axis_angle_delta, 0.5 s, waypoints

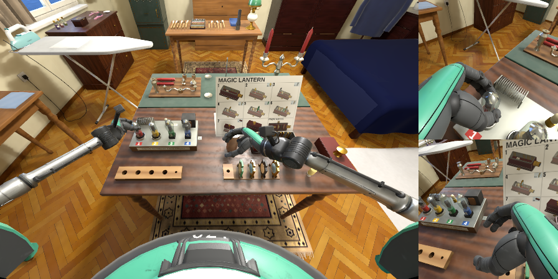R 404 -65 206, 1 74 -67, 100 -2 -1, 52, tips 15 13 124, 24 80 125, 6 80 125, -10 40 66, -21 39 60. L 580 348 125, 56 -37 -74, -56 -83 -2, 26, tips 17 -25 124, 23 -65 125, 6 -67 126, -10 -43 56, -22 -42 51. Base. Head 0 50. Camera 88 0 641, 62 0 -78, 0 -100 0

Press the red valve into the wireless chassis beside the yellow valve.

right position: -0.1 -0.1 0.1; rotation: -0.43 -0.90 0.05 0.4; gripper: 5.2; thumb: 0.0 0.0 0.0; index: 0.0 0.0 0.0; ring: 0.0 0.0 0.0; little: 0.1 -0.1 0.0
left position: 0.0 0.0 0.4; rotation: -0.29 -0.93 -0.24 0.5; gripper: 2.6; thumb: 0.0 0.1 0.0; index: 0.0 -0.1 0.0; middle: 0.0 -0.1 0.0; ring: 0.0 0.0 0.0; little: 0.0 0.0 0.1
base: 0.0 -0.1 0.0
head: 0.0 -0.2
